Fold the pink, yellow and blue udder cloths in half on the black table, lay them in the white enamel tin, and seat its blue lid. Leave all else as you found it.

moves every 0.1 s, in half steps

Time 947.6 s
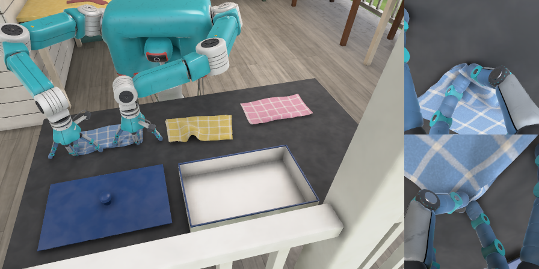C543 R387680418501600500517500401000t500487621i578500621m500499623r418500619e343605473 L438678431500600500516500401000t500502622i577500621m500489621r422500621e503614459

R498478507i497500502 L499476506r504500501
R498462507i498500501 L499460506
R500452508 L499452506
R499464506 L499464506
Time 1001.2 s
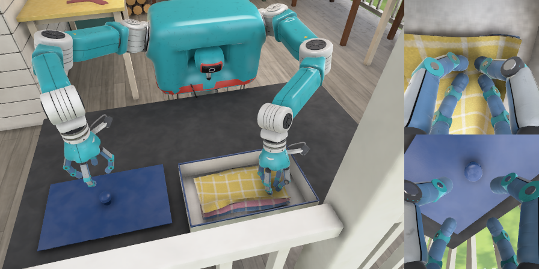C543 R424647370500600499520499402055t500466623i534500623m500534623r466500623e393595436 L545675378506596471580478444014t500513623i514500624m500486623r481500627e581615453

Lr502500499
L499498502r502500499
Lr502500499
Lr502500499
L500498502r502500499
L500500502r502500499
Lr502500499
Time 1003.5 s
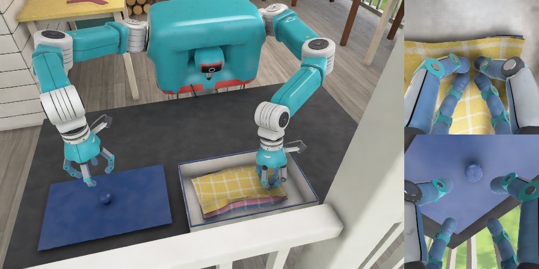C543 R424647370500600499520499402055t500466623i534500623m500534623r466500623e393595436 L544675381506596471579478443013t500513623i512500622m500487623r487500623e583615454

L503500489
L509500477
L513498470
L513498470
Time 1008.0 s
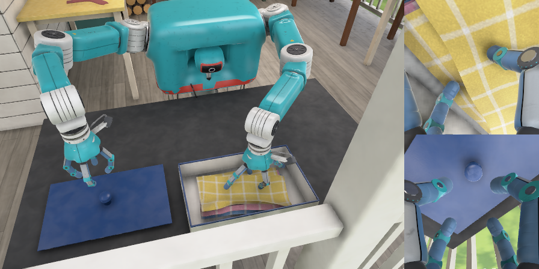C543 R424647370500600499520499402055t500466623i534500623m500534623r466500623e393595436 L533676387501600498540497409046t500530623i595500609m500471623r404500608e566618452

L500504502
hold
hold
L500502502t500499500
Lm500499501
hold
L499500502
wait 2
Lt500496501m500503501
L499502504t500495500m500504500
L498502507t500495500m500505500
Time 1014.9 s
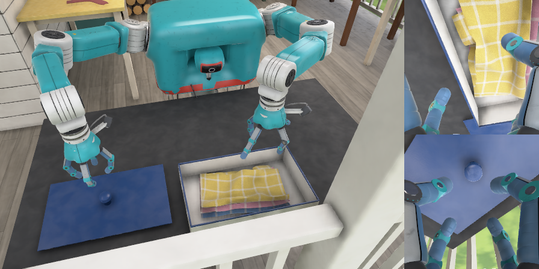C543 R424647370500600499520499402055t500466623i534500623m500534623r466500623e393595436 L539644395500600498570498428087t500551623i596500608m500451623r408500612e578600455

L508480523502466500500
L508480523502466500500
L508482523500466500500
L510480522500466502500
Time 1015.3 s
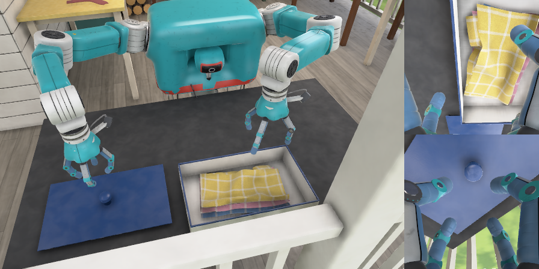C543 R424647370500600499520499402055t500466623i534500623m500534623r466500623e393595436 L541641399501600499586499448099t500557623i596500608m500444623r408500612e583597456

L510480522500466502500
L509480520500466500500
L507482521502468500500
L508482523502468500500
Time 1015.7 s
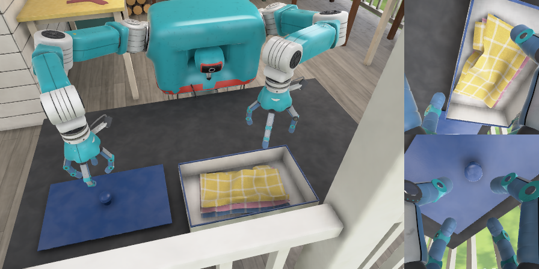C543 R424647370500600499520499402055t500466623i534500623m500534623r466500623e393595436 L543637404501600500596499471100t500557623i596500608m500444623r408500612e587594458

L508482523500468500500
L509484519500472502500
L506486515500478502500
L502490508500488500500
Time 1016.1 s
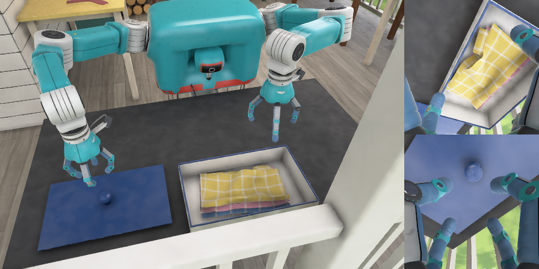C543 R424647370500600499520499402055t500466623i534500623m500534623r466500623e393595436 L544634407500600500600500490100t500557623i596500608m500444623r408500612e591592460

hold
hold
L500498502500500500500
R499502502
R500526500500498500500
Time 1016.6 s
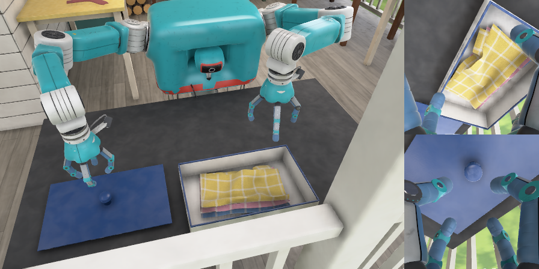C543 R424647370500600499520499402055t500466623i534500623m500534623r466500623e393595436 L544634407500600500600500491100t500557623i596500608m500444623r408500612e591592460

R500552498
R500568498
R500570498
R500562500
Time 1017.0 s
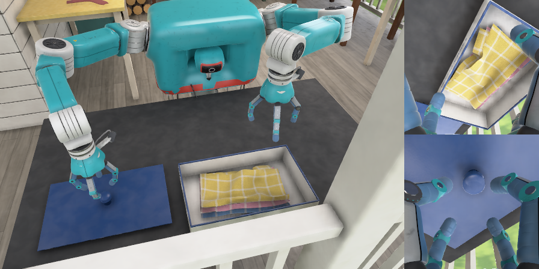C543 R424661369500600500521500402055t500466623i534500623m500534623r466500623e393601435 L544634407500600500600500491100t500557623i596500608m500444623r408500612e591592460

R500552500e504516493
R500542500e504516493
R500532502500500500500e503514495
R499518502e501508498
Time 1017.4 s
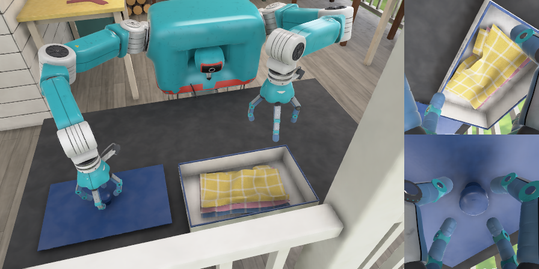C543 R424671369500600500521500402055t500466623i534500623m500534623r466500623e393605434 L544634407500600500600500491100t500557623i596500608m500444623r408500612e591592460

Re501502498
hold
hold
Rt500504500i496500500m500496500r503500500
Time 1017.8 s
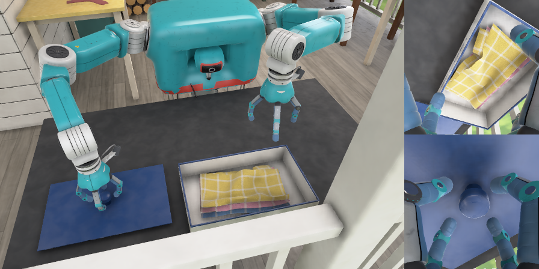C543 R424672369500600500521500402055t500466623i534500623m500534623r466500623e393605434 L544634407500600500600500491100t500557623i596500608m500444623r408500612e591592460

R500498502t500505500m500495500r504500500
Rt500505500i496500500r504500500
Rt500505500i496500500m500495500r504500500
Rt500505500i496500500m500495500r504500500
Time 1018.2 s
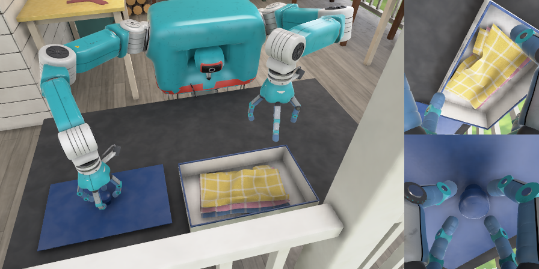C543 R424672369500600500521500402044t500472623i530500623m500529623r470500623e393605434 L544634407500600500600500491100t500557623i596500608m500444623r408500612e591592460

Rt500505500i496500500r504500500
Rt500505500i496500500m500495500r504500500
Rt500505500i496500500m500495500r504500500
Rt500505500i496500500m500495500r504500500
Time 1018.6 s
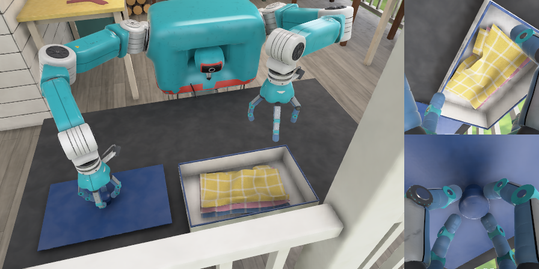C543 R424672369500600500521500402032t500478623i525500623m500524623r474500623e393605434 L544634407500600500600500491100t500557623i596500608m500444623r408500612e591592460

Rt500505500i496500500m500495500r504500500
Rt500500499i501500500m500495500r504500500
Rt500499500i501500500m500499500r504500501
Rm500500499r504500501
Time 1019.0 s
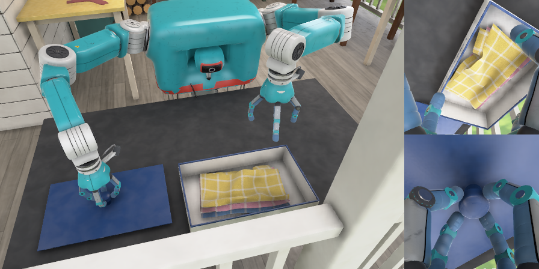C543 R424672369500600500521500402029t500479623i525500623m500521624r479500623e393605434 L544634407500600500600500491100t500557623i596500608m500444623r408500612e591592460

Rr505500500
Rr506500500
Rr506500500
Rt500506497i492500497m500493497r508500496
Rt500515493i480500491m500481491r519500488
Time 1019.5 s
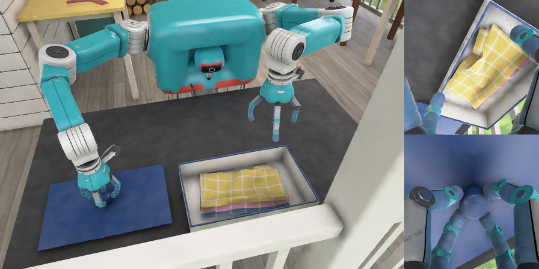C543 R423672369500600500521500402028t500480623i525500623m500521622r484500624e393605434 L544634407500600500600500491100t500557623i596500608m500444623r408500612e591592460

Rt500520489i471500484m500473484r527500480
Rt500522487i467500480m500470480r531500477
Ri468500481m500470481r530500479
Rr529500479
Rt500520488
hold
hold
R500494502
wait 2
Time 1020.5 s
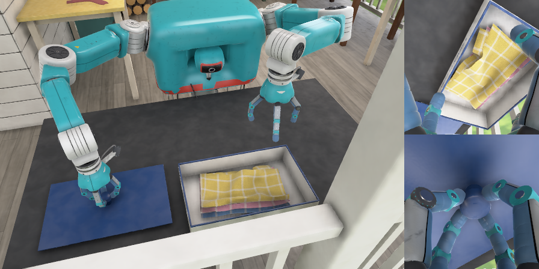C543 R424672369500600500521500402024t500482622i523500622m500519622r485500622e393605434 L544634407500600500600500491100t500557623i596500608m500444623r408500612e591592460

R499474502
R499452502
R500430502
R503416503t500522487i466501479m500468479r530501478
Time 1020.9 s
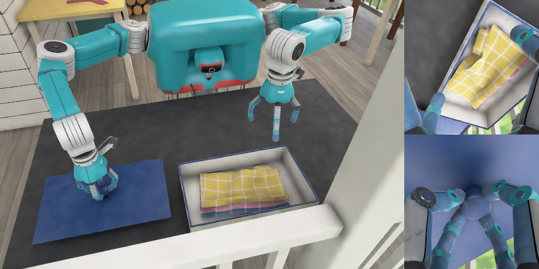C543 R424662369500600500521500402023t500482622i523500622m500519622r485500622e393602435 L544634407500600500600500491100t500557623i596500608m500444623r408500612e591592460

R511404503500502500500t500524484i463501474m500465474r534501473
R526406504t500527482i460501470m500462470r536501469
R557432507500504500500t500528480i459501468m500461468r537501467
R587462510500508500500e546478485
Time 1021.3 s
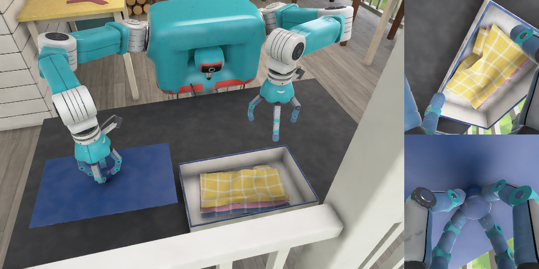C543 R433646370500600500519500402023t500483622i523500622m500519622r486500622e397596434 L544634407500600500600500491100t500557623i596500608m500444623r408500612e591592460

R604484512500510500500i459501468r537501468e555484481
R606494512500510500500e560494477
R604500512500510500500e563500479
R606500512500510500500e568500482
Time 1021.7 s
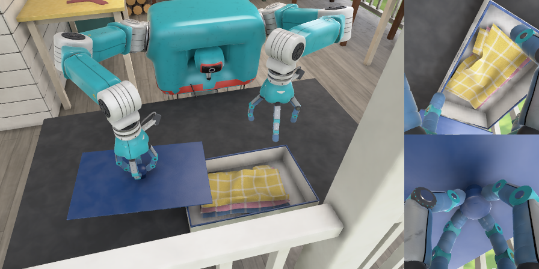C543 R455646372500600500511500401023t500483622i523500622m500519622r486500622e409594430 L544634407500600500600500491100t500557623i596500608m500444623r408500612e591592460

R606500512500508500500e574502482
R606498512500508498500e577504486
R604500512500510498500e580508489
R599500511500510500500e587506493
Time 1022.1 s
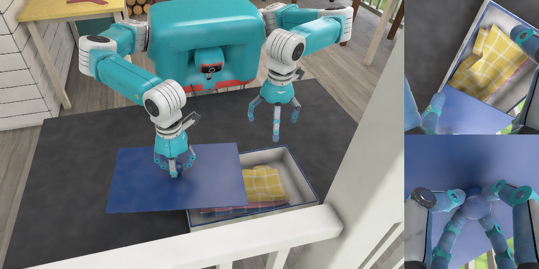C543 R478647374500600500504500400023t500483622i523500622m500519622r486500622e426595427 L544634407500600500600500491100t500557623i596500608m500444623r408500612e591592460

R587498510500506500500
R568498508500506500500
R536496506
Rt500527481i459501467m500461467r537501468
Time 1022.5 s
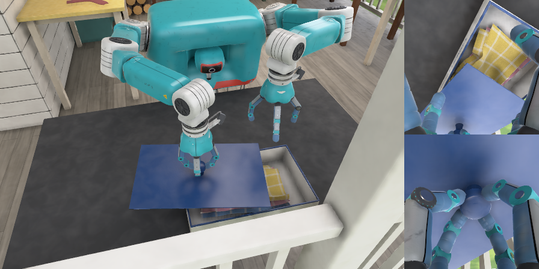C543 R491648375500600501500501400023t500483622i523500622m500519622r486500622e440596427 L544634407500600500600500491100t500557623i596500608m500444623r408500612e591592460

Ri459501467r537501469
Ri459501467r537501469
Ri459501467r537501469
Ri459501467r537501469
R499496502i459501467r536501469
Ri459501467r536501469
Ri459501467r536502469
Ri459502467r536502469
Ri459502467r536502469
Ri459502467r536502469
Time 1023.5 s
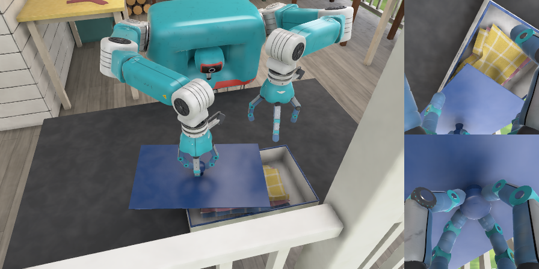C543 R490648375500600500501500400023t500483622i523500622m500519622r486500622e440596427 L544634407500600500600500491100t500557623i596500608m500444623r408500612e591592460

Ri459502467r536502469 B500500505
Ri459502467r536502470 B501500518
Ri459502467r536502470 L501496504 B501500537
R505496503i459502467r536502470 L503496505500498500500 B501501551
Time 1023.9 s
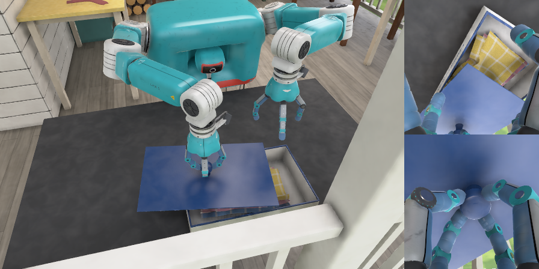C543 R498648374500600500506500400023t500483622i523500622m500519622r486500622e445596423 L550634410500600500600500496100t500557623i596500608m500444623r408500612e594592465

R505496503i459502467r536502470 B502503554
Ri459502467r536502470 B502506548
Ri459502467r536502470 B502508533
Ri459502466r536502470 B501510515
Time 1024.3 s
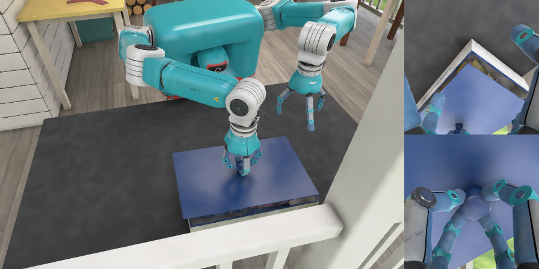C543 R519649375500600501520501402023t500483622i523500622m500519622r486500622e460596416 L565635417500600500599500511100t500557623i596500608m500444623r408500612e601592479

R495492503i459502466r536502470 L495494503
Ri459502466r536502470
Ri459502466r536502470
Ri459502466m500461466r536502470
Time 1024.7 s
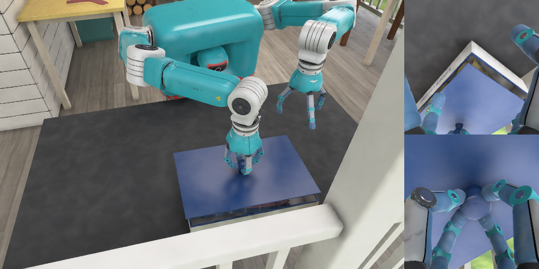C543 R519648375500600500520500402023t500483622i523500622m500519622r486500622e459596416 L565634418500600500599500512100t500557623i596500608m500444623r408500612e601592479

Ri459502466r536502470 L500498500
Ri459502466r536502470 L499498502500502500500
R499494502i459502466r536503470
Ri459502466r536503470
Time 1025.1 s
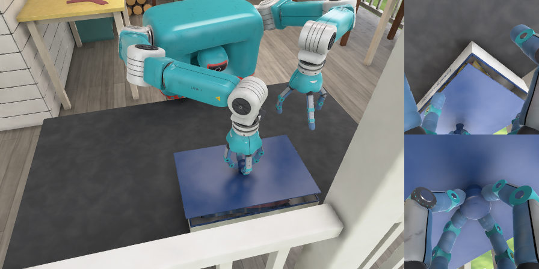C543 R519648375500600500521500402023t500483622i523500622m500519621r486500622e459596416 L565635418500600500599500511100t500557623i596500608m500444623r408500612e601592479

Ri459502466r536503470
R499496502i459502467r536503471 B500500500
R503506503i459502467r536503471
R506516507i459502467r536503471
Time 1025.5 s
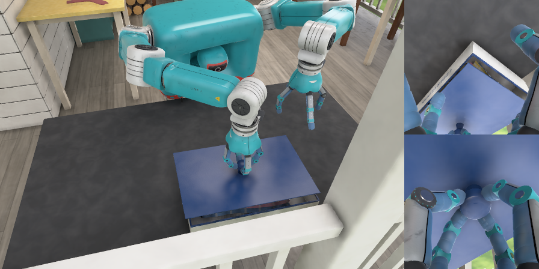C543 R519649376500600500520500402023t500483622i523500622m500519621r486500622e459597417 L565634419500600500599500511100t500557623i596500608m500444623r408500612e601592480

R505520503i459502467r536503471
R502518501t500527482i459502467r536503471
R502510501i459503467r536503471
R502506501i459503466r536503471
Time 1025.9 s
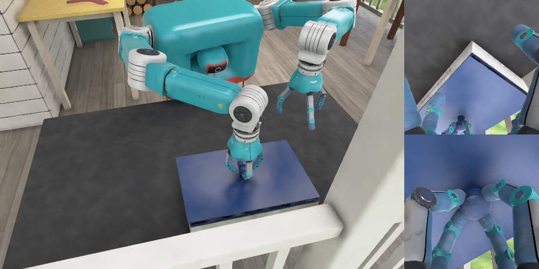C543 R520654376500600500520500402023t500483622i523500622m500519621r486500622e460599416 L565634418500600500599500511100t500557623i596500608m500444623r408500612e601592479

R502504500500500502500i459503466r536503471
R503500497i459503466r536503471
R506498499i459503466m500461465r536503471
R506496499498500499500i459503466r536503471
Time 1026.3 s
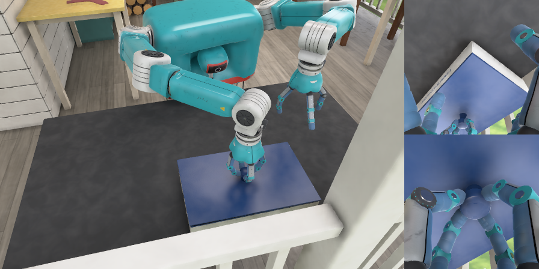C543 R521655375499600501520501402023t500483622i523500622m500519621r486500622e462601416 L565635418500600500599500511100t500557623i596500608m500444623r408500612e601592479

R504496499i459503466r536503471
R504498499i459503466r536503471
R504498499497500497500i459503466r536503471
R504498499i459503466r536503471
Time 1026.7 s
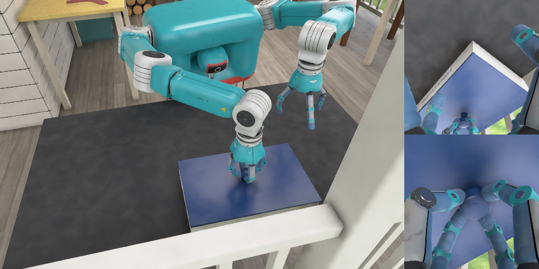C543 R522656375500600500520500402023t500483622i523500622m500519621r485500622e462601416 L565634418500600500599500511100t500557623i596500608m500444623r408500612e601592479

R504498499i459503466r536503471
R502498500498500499500i459503466r536503471
R500498502497500497500i459503466r536503471
R499498502i459503466r536503471
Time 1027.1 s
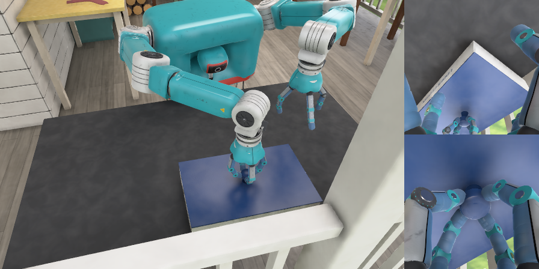C543 R522657374501600498521498402023t500483622i523500622m500519621r485500622e461601416 L565634418500600500599500511100t500557623i596500608m500444623r408500612e601592479

Ri459503466r536503471
Ri459503466m500460465r536503472
Ri459503466r536503472
Ri459503466r536503472
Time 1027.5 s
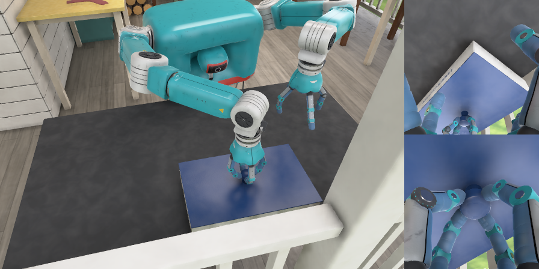C543 R522657374501600498520498402023t500483622i523500622m500519621r485500622e461601415 L565635418500600500599500511100t500557623i596500608m500444623r408500612e601592479

Ri459503466r536503472
Ri459503466r536503471
Ri459503466r536503471
R501494504i459503466r536503471
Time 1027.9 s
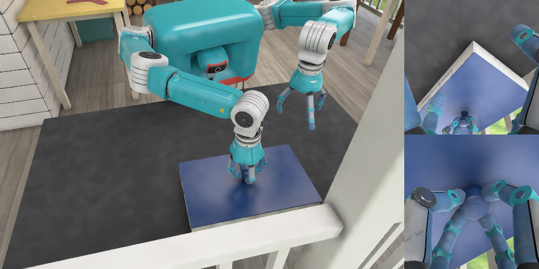C543 R522657374501600498520498402023t500483622i523500622m500519621r485500622e461601416 L565634418500600500599500511100t500557623i596500608m500444623r408500612e601592479

Rt500526482i459503466m500460464r536503471
Ri459503466r536503471
Ri459503466r536503471
Ri459503465r536503471
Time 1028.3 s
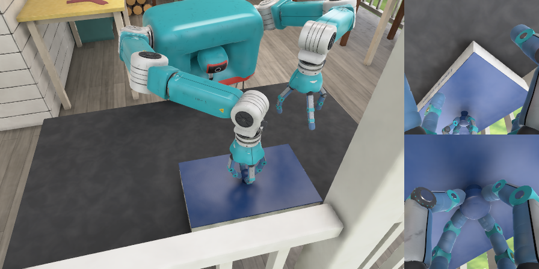C543 R522657375501600498520498402023t500483622i523500622m500519621r485500622e461601415 L565634418500600500599500511100t500557623i596500608m500444623r408500612e601592479

R501498504t500516492i473502485m500474484r522502487
Rt500502499i497500499m500497499r503500499
R500498502500500500500t500499500i501500500m500501500r499500500
Rt500498500i502500500m500502500r498500500
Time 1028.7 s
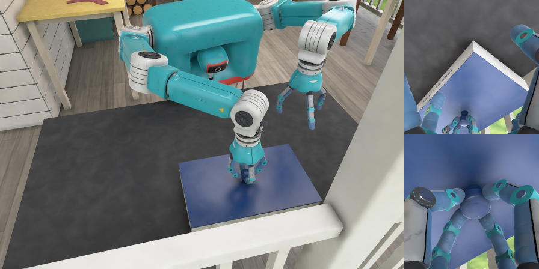C543 R522657375501600498520498402027t500481622i525500623m500521622r484500623e461601416 L565634418500600500599500511100t500557623i596500608m500444623r408500612e601592479

Rt500497500i503500500m500502500r497500500
Rt500493500i507500500m500506500r490500500
Rt500488500i510500500m500512500r483500499
Rt500490501i506500501m500509501r487500500
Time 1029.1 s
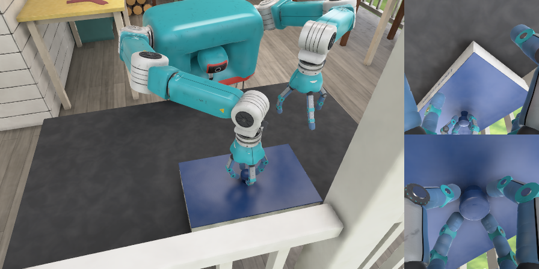C543 R522657375501600498520498402040t500473622i531500623m500527622r475500623e461601416 L565635418500600500599500511100t500557623i596500608m500444623r408500612e601592479

Ri502500501
Ri499500500
hold
hold
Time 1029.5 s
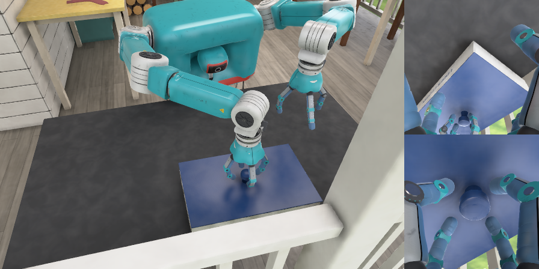C543 R522657375501600498520498402051t500468623i533500623m500532623r467500623e461601416 L565634418500600500599500511100t500557623i596500608m500444623r408500612e601592479

hold
R498496500
hold
hold
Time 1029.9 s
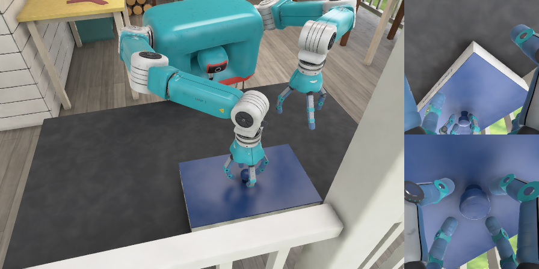C543 R522657374501600498520498402051t500468623i532500623m500532623r467500623e461601415 L565634418500600500599500511100t500557623i596500608m500444623r408500612e601592479

R499496502
hold
R499494502
R500476502
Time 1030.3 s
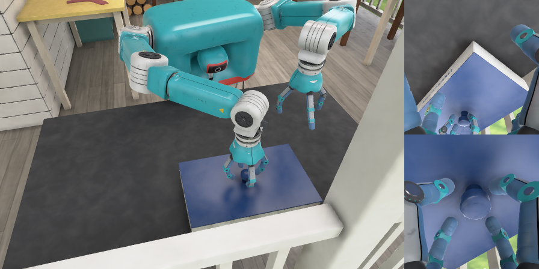C543 R522657375501600498520498402051t500468623i532500623m500532623r467500623e460601415 L565634418500600500599500511100t500557623i596500608m500444623r408500612e601592479

R499452504
R495436514
R488432526e479454505
R480432546e457450502
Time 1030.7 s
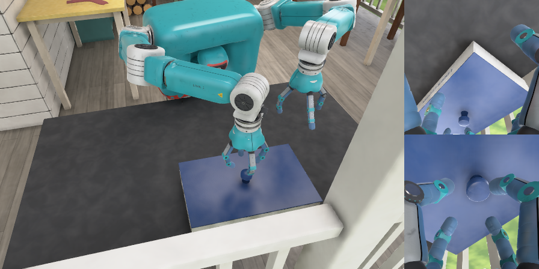C543 R521645377501600498520498402051t500468623i532500623m500532623r467500623e458594416 L565634418500600500599500511100t500557623i596500608m500444623r408500612e601592479

R472434564e443448501
R465438576
R464442581
R470450571
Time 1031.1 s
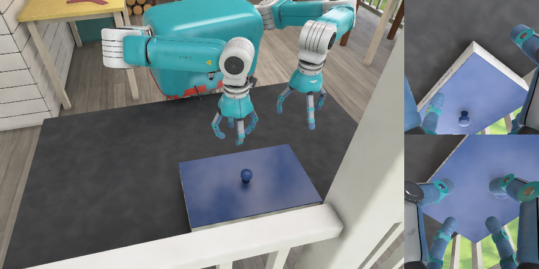C543 R514632392502600498520498402051t500468623i532500623m500532623r467500623e445584417 L565634418500600500599500511100t500557623i596500608m500444623r408500612e601592479

R477458557
R486476534
hold
R499498502
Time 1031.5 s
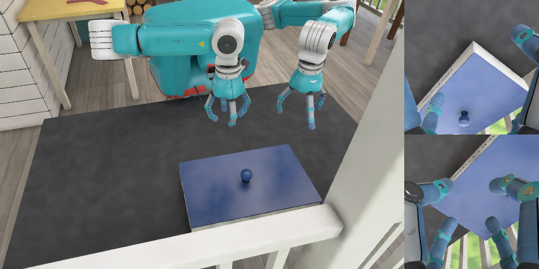C543 R511627400502600498520498402051t500468623i532500623m500532623r467500623e440580418 L565634418500600500599500511100t500557623i596500608m500444623r408500612e601592479

hold
hold
hold
hold
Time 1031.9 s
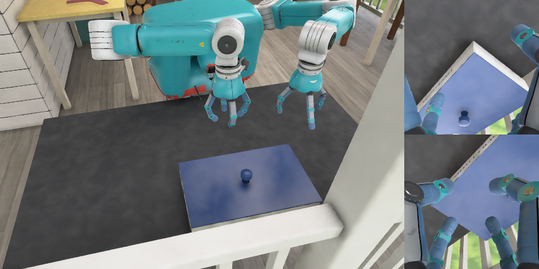C543 R511627400501600498520498402051t500468623i532500623m500532623r467500623e440580418 L565634418500600500599500511100t500557623i596500608m500444623r408500612e601592479

hold
hold
hold
hold
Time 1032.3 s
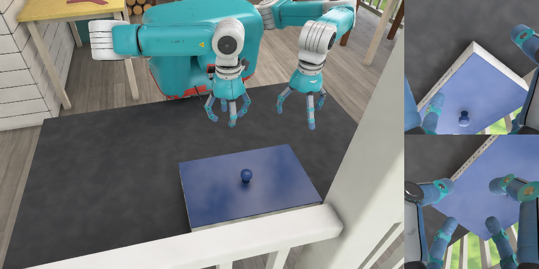C543 R511627400501600498520498402051t500468623i532500623m500532623r467500623e440580418 L565634418500600500599500511100t500557623i596500608m500444623r408500612e601592479

hold
hold
hold
hold
